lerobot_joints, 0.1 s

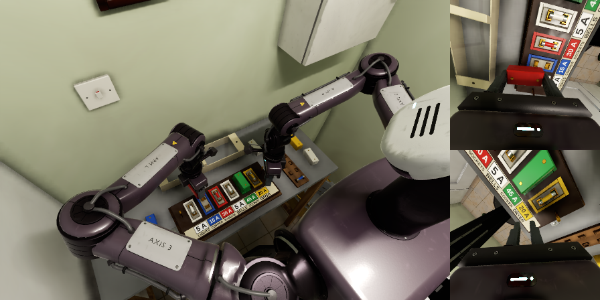R joints 97 31 -110 116 -67 10 -63, 345 -58 953, -19 12 -97, 83 -51 -23, 20. L joints 102 44 -113 108 -73 3 -110, 450 190 964, 0 0 -100, -99 -11 0, 71. Torso joints 790. Base. Camera 83 298 1734, 48 -30 -82, -51 -86 2
{"right_j1.pos": 97.1, "right_j2.pos": 30.6, "right_j3.pos": -109.9, "right_j4.pos": 116.2, "right_j5.pos": -66.6, "right_j6.pos": 10.1, "right_j7.pos": -63.5, "right_grip.pos": 18, "left_j1.pos": 101.8, "left_j2.pos": 44.0, "left_j3.pos": -113.0, "left_j4.pos": 108.5, "left_j5.pos": -73.3, "left_j6.pos": 3.0, "left_j7.pos": -110.2, "left_grip.pos": 65, "t1.pos": 790.5, "forward.pos": 0.0, "left.pos": 0.0, "turn_left.pos": 0.0}

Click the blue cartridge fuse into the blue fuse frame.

{"right_j1.pos": 99.6, "right_j2.pos": 37.1, "right_j3.pos": -114.1, "right_j4.pos": 119.8, "right_j5.pos": -67.2, "right_j6.pos": 10.5, "right_j7.pos": -76.8, "right_grip.pos": 18, "left_j1.pos": 104.7, "left_j2.pos": 38.6, "left_j3.pos": -115.7, "left_j4.pos": 113.6, "left_j5.pos": -70.5, "left_j6.pos": 3.8, "left_j7.pos": -103.9, "left_grip.pos": 56, "t1.pos": 789.2, "forward.pos": 0.0, "left.pos": -0.1, "turn_left.pos": 0.0}
